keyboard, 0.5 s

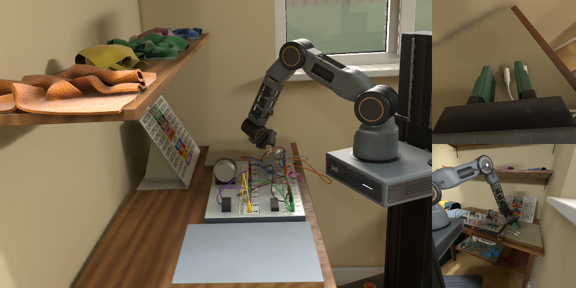R 179 605 1867, 37 55 75, 90 0 -44, 34. Base. Camera 676, -2 31 95, 100 6 0

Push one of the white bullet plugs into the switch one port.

> f5
